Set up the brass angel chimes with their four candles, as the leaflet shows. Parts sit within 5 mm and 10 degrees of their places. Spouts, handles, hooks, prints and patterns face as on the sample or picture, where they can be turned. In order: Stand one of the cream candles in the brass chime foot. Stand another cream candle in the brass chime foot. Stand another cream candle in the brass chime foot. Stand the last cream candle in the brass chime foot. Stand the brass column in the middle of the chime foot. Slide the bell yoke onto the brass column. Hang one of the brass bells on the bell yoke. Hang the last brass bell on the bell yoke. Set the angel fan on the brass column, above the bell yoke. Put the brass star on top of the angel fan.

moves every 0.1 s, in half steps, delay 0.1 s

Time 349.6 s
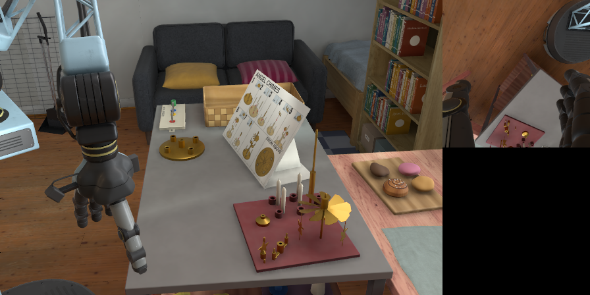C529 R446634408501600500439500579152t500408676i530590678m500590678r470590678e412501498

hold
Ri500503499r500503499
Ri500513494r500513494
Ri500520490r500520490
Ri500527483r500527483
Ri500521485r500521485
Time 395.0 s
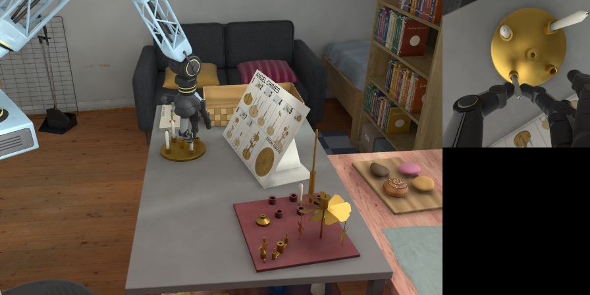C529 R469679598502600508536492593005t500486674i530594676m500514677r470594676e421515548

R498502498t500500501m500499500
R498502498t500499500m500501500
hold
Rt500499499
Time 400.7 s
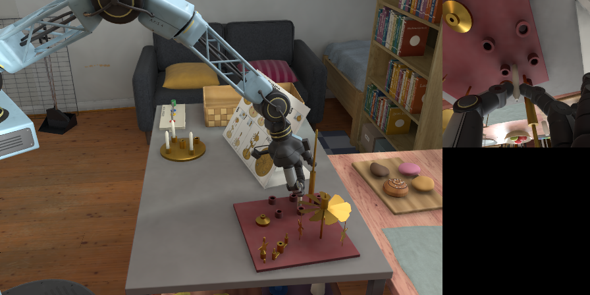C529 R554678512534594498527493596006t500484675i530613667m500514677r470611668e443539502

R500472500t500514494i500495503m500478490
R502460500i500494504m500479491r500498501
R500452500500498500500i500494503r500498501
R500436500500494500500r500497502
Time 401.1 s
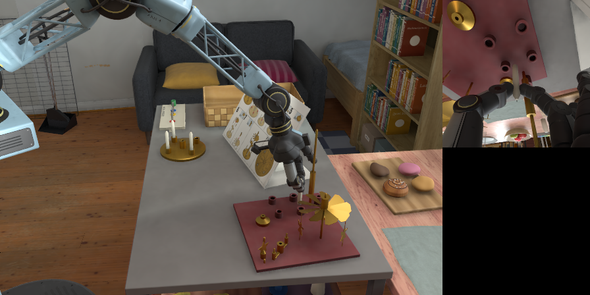C529 R554673512534594498527493596006t500484675i530606671m500514677r470608670e441536501

R500420500500492502500t500513494i500498501m500480491r500496502
R498404502500490502500i500496502
R493400509500486500500
R478408528500484500500t500513495r500496502
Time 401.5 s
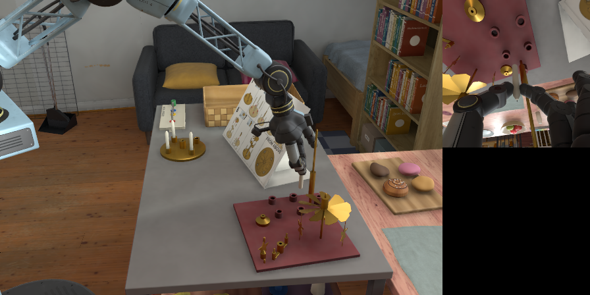C529 R553657512534594499521493597006t500484675i530601674m500514677r470603673e435528498

R461430552500482502500i500497501r500496502
R448466570498484502500
R439498580498486500500i500497501m500481492r500497501
R436516586500486500500
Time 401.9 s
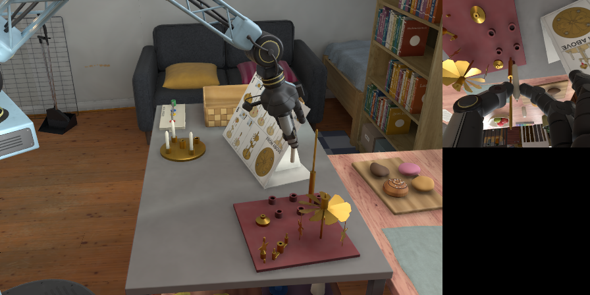C529 R546642521533594503509494599006t500484675i530596676m500514677r470600674e427516499

R436522584500488502500r500497501
R437524582500488502500t500512495m500482492r500497501
R438524584500488500500
R436522584500488500500
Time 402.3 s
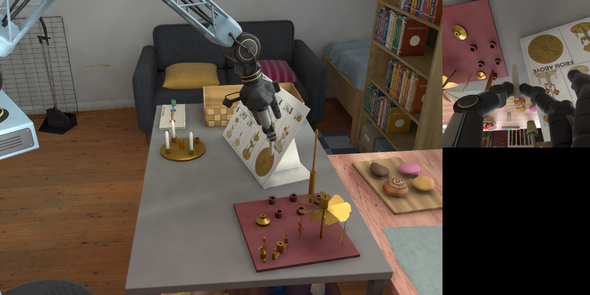C529 R532646540533594506500494600007t500484675i530595676m500514677r470596676e423510507

R435522582500486502500e489488534
R435524582500486502500e491490534
R437524582500488502500
R436522584500488502500
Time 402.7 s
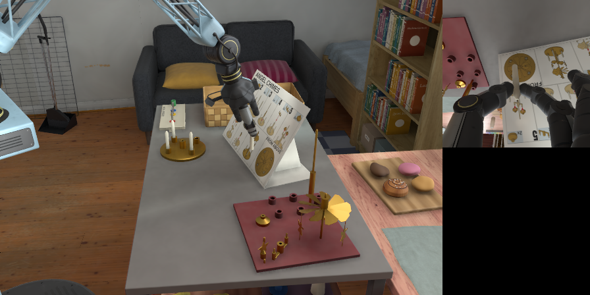C529 R519651557532594509490494599007t500484675i530595676m500514677r470595676e420507516

R436522584500488500500
R435524582500488500500
R435524582500486502500
R437522582500486502500
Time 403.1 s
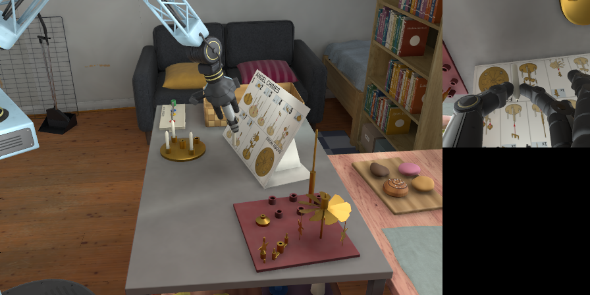C529 R505656576531594511481494598007t500484675i530595676m500514677r470595676e418505528

R437522580500488500500
R436522584500488500500
R436524584498488500500
R437524582498488500500m500483493
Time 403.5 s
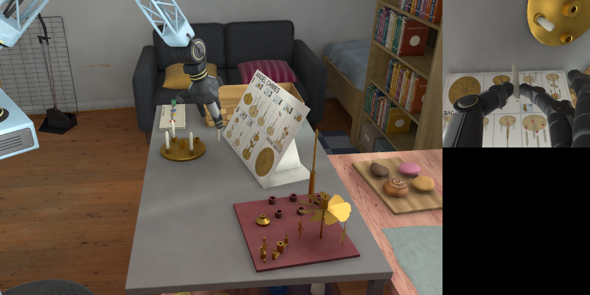C529 R491661594530594514472494596007t500484675i530595676m500514677r470595676e415505541

R437524580500488500500
R439522578500488500500
R446520571500488500500
R458514555500492500500
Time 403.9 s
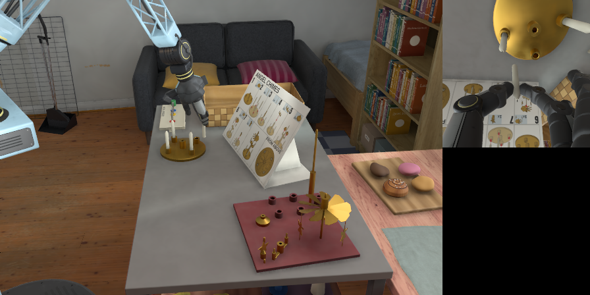C529 R478666611528595516464495593007t500484675i530595676m500514677r470595676e410507556

R473510534500494500500
R486504516
hold
hold
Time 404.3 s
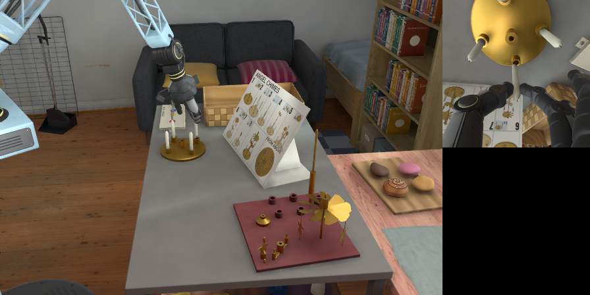C529 R471669620528595517459495591007t500484675i530595676m500514677r470595676e407508563

hold
R500502500
R500506500502500500500
R500508500504500501500
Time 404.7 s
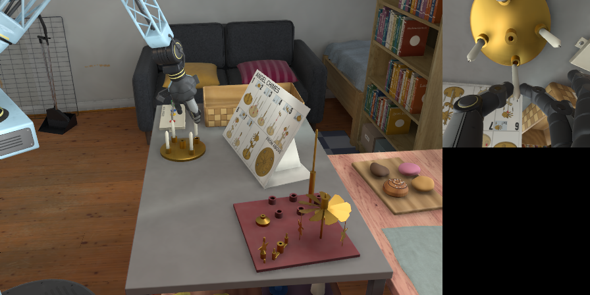C529 R471669620527595518459495591007t500484675i530595676m500514677r470595676e407508563

R500510500
R502510500502500500500
R500510502502500500500
R498510500
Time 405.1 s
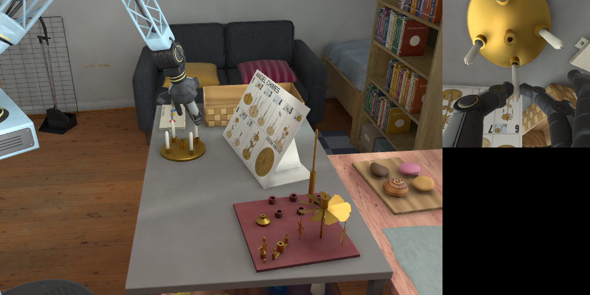C529 R471671620527594519459493591007t500484675i530595676m500514677r470595676e409509562

R500510498
R500510500
R500510502
R500508500
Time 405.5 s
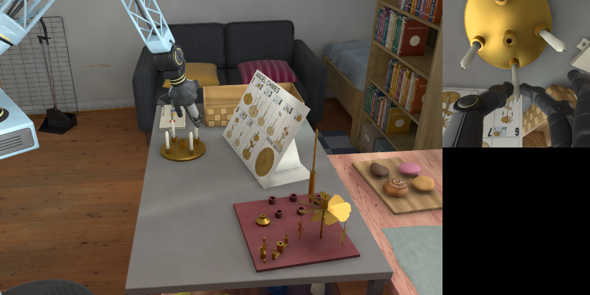C529 R471673620527594520459492591007t500484675i530595676m500514677r470595676e410511563

hold
hold
hold
R500506498t500517492i500501500m500474488r500501500
R500510498t500519491m500471486
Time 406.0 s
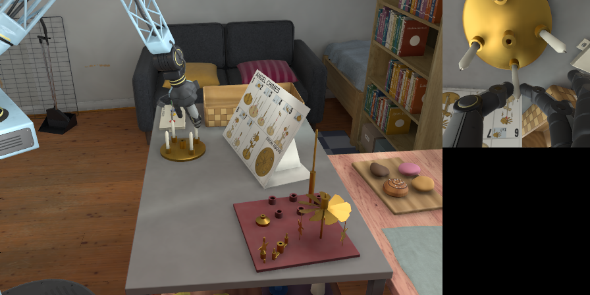C529 R471674620527594520459492591006t500485675i530595676m500514677r470595676e410511564

R500514498t500519491i500499500m500470485r500499500
R502516498t500519491i500499500r500499500
R502516498
R500518498
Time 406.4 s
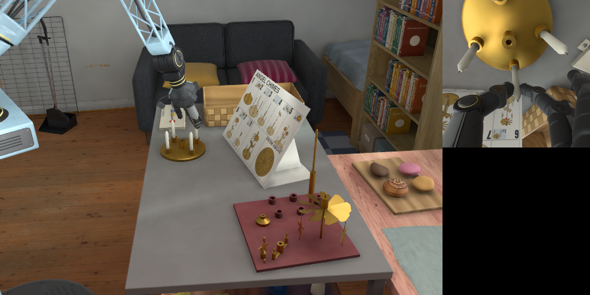C529 R471675620527594520459492591006t500485674i530594676m500514677r470594676e410512565

R500520498
R500522500
R500524500
R498524498
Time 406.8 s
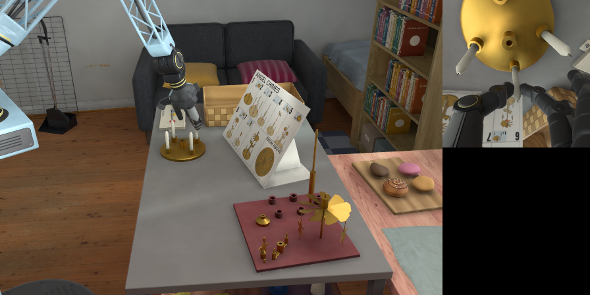C529 R471676620527594520459492591005t500485674i530595676m500514677r470595676e410513566

R498522498
R500522498
R502522498
R500524498
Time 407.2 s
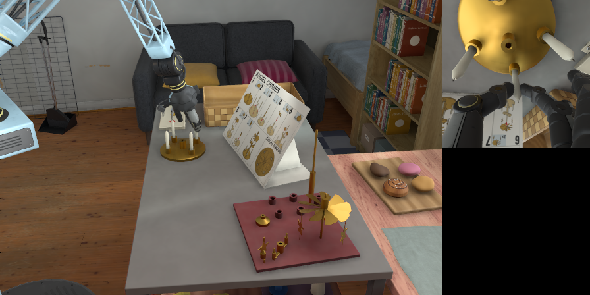C529 R471678620527594521459492591005t500486674i530595676m500514677r470595676e411514567

R500526498
hold
hold
R500512500t500513495m500476489
